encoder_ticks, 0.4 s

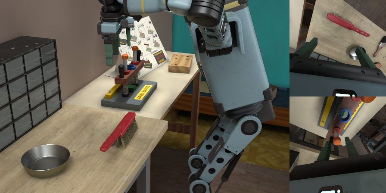R joints 118 35 -85 101 108 -91 -52, 457 -110 294, -11 18 -98, -87 -50 1, 41. L joints 9 123 22 101 123 -91 21, 408 438 404, 0 0 -100, 0 100 0, 110. Torso joints 455. Base. Camera 181 1633 786, 9 -91 -40, -100 -10 0
3393,2442,1077,3199,3274,1018,1459,41,2147,3443,2301,3200,3445,1014,2292,110,455,0,0,2048

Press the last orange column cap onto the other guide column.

3414,2547,1082,3154,3295,960,1323,80,2147,3443,2301,3199,3445,1014,2292,110,455,0,0,2048
